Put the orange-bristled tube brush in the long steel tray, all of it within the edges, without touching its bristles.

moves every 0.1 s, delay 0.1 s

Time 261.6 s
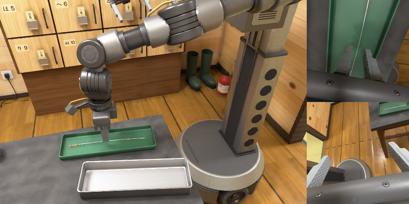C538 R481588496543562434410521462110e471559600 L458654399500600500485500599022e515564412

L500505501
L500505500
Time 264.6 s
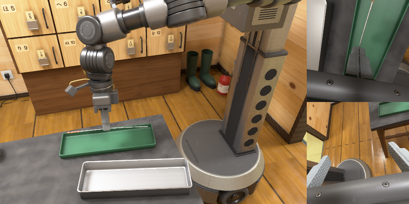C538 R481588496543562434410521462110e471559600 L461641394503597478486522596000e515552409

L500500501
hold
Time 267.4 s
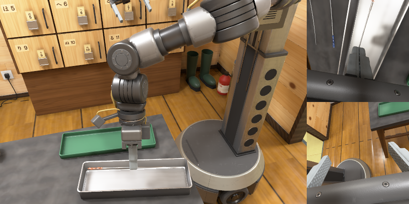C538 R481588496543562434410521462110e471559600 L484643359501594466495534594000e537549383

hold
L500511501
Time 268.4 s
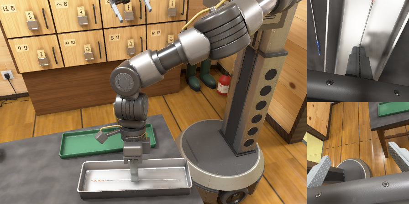C538 R481588496543562434410521462110e471559600 L484657360501594466496534594000e535559385

hold
hold
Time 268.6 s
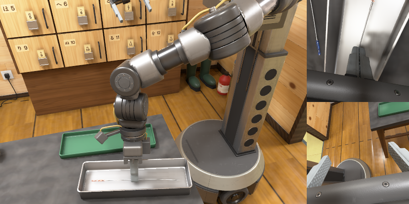C538 R481588496543562434410521462110e471559600 L484657360501594466496534594000e535559385

hold
L500500499500500500514
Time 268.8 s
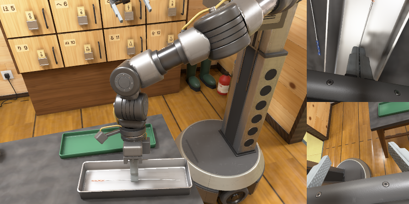C538 R481588496543562434410521462110e471559600 L484657360501594466496534594000e535559385

hold
hold
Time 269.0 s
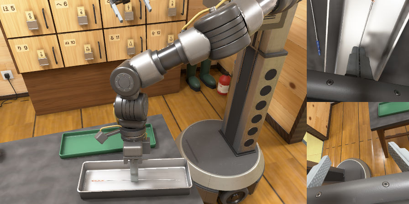C538 R481588496543562434410521462110e471559600 L484657359501594466496534594001e535559386

hold
hold
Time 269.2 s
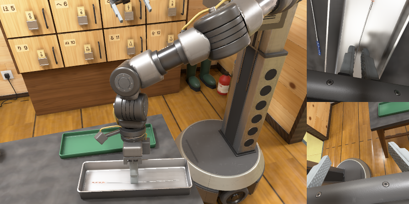C538 R481588496543562434410521462110e471559600 L484657359501594466496534594014e535559386

hold
L500494501
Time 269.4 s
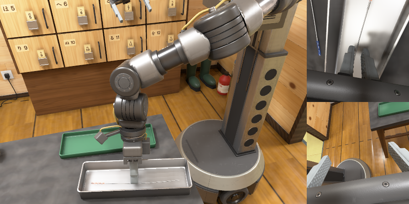C538 R481588496543562434410521462110e471559600 L484657359501594466496534594014e535559386

L501485501
L502474501501500501500
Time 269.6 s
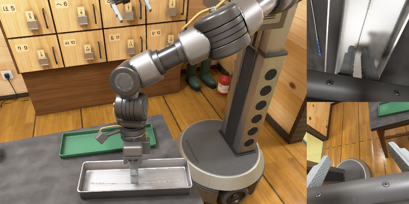C538 R481588496543562434410521462110e471559600 L484655360501594466496534594014e535557385

L504463503502501504500
L506457506502502507540
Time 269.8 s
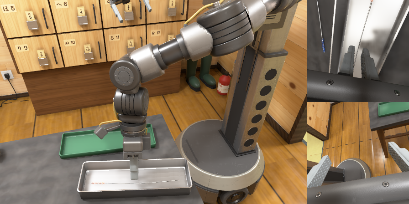C538 R481588496543562434410521462110e471559600 L484649360499594467496533594014e539552381

L510457508503503509540
L514460511505504511540
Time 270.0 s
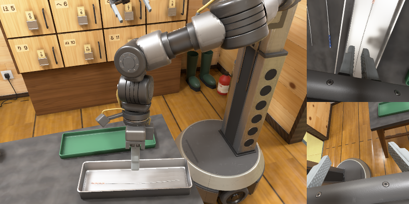C538 R481588496543562434410521462110e471559600 L486639361493595468496531595014e547546376

L519462515505504511540
L519469516504504510540
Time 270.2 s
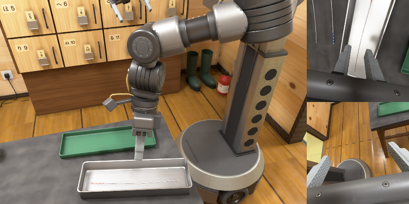C538 R481588496543562434410521462110e471559600 L489630364483595472496528596041e559542370

L516478514503503508540
L510488510502502505500
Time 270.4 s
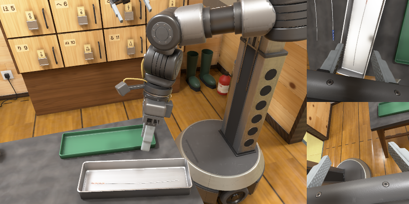C538 R481588496543562434410521462110e471559600 L493625367477594474497526597055e563542368

L504496505
hold
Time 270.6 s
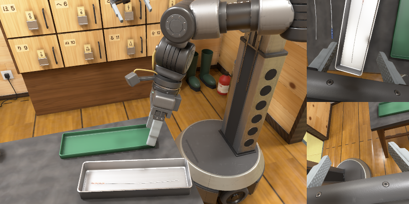C538 R481588496543562434410521462110e471559600 L495622369472593476498524597088e569541366

hold
hold
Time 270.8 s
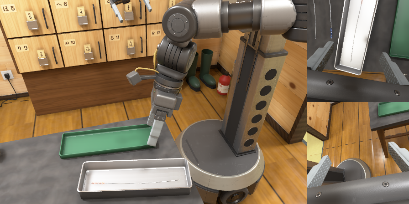C538 R481588496543562434410521462110e471559600 L495622369472593476498524597088e569541366

hold
hold
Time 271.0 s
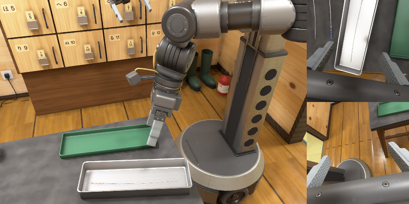C538 R481588496543562434410521462110e471559600 L495622369473593476498524597088e569541366

hold
hold
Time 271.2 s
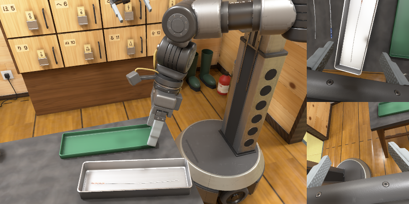C538 R481588496543562434410521462110e471559600 L495622369473593476498524597088e569541366

hold
hold
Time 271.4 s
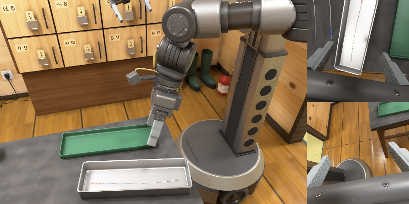C538 R481588496543562434410521462110e471559600 L495622369473593476498524597088e569541366

hold
hold
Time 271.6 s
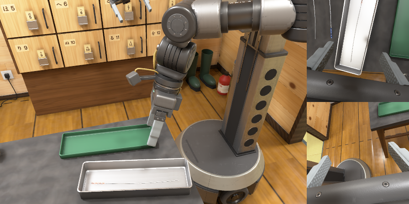C538 R481588496543562434410521462110e471559600 L495622369473593476498524597088e569541366

hold
hold
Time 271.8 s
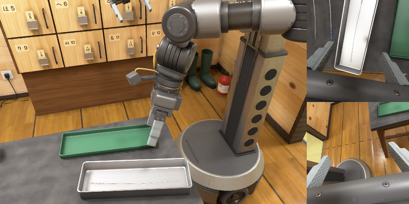C538 R481588496543562434410521462110e471559600 L495622369473593476498524597088e569541366

done
